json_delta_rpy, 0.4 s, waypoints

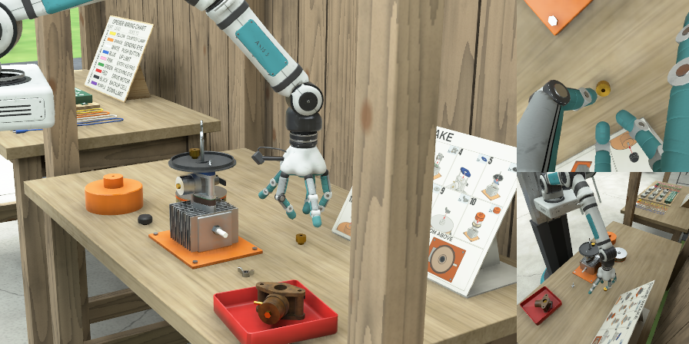R 679 -104 817, 0 0 -100, 98 19 0, 33, tips 0 -25 146, 111 -36 131, 14 20 147, -15 20 147, -112 -36 130. Base. Camera 31 -1671 1395, 32 91 -28, 94 -33 0

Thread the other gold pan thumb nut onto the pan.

{"arm": {"position": {"x": -2.1, "y": 0.8, "z": -60.5}, "thumb": {"thumb_x": 0.0, "thumb_y": -0.6, "thumb_z": 0.4}, "index": {"index_x": 3.4, "index_y": -1.0, "index_z": -3.5}, "middle": {"middle_x": 0.4, "middle_y": -0.2, "middle_z": 0.0}, "ring": {"ring_x": -0.4, "ring_y": -0.2, "ring_z": 0.0}, "little": {"little_x": -0.3, "little_y": 0.0, "little_z": -0.4}}, "base": {"forward": 0.0, "left": 0.1, "turn_left": 0.0}}
